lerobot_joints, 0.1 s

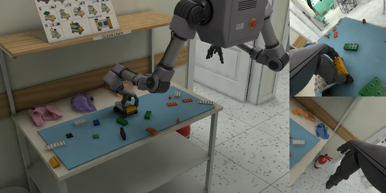R joints -26 19 140 9 -75 14, 330 -310 238, 0 0 -100, 100 0 0, 96, tips 15 -12 123, 26 105 124, 5 106 125, -16 106 122, -40 102 103. L joints 8 18 81 54 -92 -93, 407 298 62, 0 1 -100, 1 100 1, 57, tips 15 -11 124, 24 -83 125, 5 -83 125, -12 -43 56, -27 -36 54. Torso joints 603. Base. Camera -948 1187 935, 72 -53 -44, -60 -80 -1
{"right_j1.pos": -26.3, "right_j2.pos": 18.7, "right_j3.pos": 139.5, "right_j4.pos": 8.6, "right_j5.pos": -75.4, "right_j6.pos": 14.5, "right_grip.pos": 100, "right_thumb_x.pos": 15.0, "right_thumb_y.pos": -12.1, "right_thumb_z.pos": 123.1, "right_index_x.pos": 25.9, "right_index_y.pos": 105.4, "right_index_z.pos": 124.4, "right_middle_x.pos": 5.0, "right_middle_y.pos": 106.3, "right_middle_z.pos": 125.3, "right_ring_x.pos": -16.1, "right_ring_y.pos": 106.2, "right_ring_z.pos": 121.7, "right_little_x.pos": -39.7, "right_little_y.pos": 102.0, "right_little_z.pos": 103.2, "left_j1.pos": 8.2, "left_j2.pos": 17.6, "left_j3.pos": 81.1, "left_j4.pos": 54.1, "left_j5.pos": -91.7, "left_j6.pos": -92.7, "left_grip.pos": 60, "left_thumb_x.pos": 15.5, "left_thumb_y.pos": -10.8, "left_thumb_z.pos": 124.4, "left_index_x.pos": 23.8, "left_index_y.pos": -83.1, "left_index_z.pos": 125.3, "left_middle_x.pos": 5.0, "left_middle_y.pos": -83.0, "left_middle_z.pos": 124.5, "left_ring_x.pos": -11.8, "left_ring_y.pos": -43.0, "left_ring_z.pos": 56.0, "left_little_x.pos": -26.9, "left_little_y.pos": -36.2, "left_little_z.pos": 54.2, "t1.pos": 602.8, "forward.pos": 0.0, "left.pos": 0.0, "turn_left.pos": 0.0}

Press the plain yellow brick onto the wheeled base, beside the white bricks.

{"right_j1.pos": -26.6, "right_j2.pos": 19.2, "right_j3.pos": 139.7, "right_j4.pos": 8.7, "right_j5.pos": -75.3, "right_j6.pos": 14.9, "right_grip.pos": 100, "right_thumb_x.pos": 15.0, "right_thumb_y.pos": -12.0, "right_thumb_z.pos": 123.1, "right_index_x.pos": 25.9, "right_index_y.pos": 105.4, "right_index_z.pos": 124.4, "right_middle_x.pos": 5.0, "right_middle_y.pos": 106.3, "right_middle_z.pos": 125.3, "right_ring_x.pos": -16.1, "right_ring_y.pos": 106.2, "right_ring_z.pos": 121.8, "right_little_x.pos": -39.7, "right_little_y.pos": 102.0, "right_little_z.pos": 103.2, "left_j1.pos": 7.6, "left_j2.pos": 17.2, "left_j3.pos": 79.9, "left_j4.pos": 53.5, "left_j5.pos": -90.7, "left_j6.pos": -93.8, "left_grip.pos": 44, "left_thumb_x.pos": 19.3, "left_thumb_y.pos": -49.5, "left_thumb_z.pos": 115.3, "left_index_x.pos": 21.8, "left_index_y.pos": -63.0, "left_index_z.pos": 122.6, "left_middle_x.pos": 5.0, "left_middle_y.pos": -64.1, "left_middle_z.pos": 120.5, "left_ring_x.pos": -11.6, "left_ring_y.pos": -42.2, "left_ring_z.pos": 55.6, "left_little_x.pos": -27.3, "left_little_y.pos": -36.1, "left_little_z.pos": 54.2, "t1.pos": 602.3, "forward.pos": 0.0, "left.pos": 0.3, "turn_left.pos": 0.0}
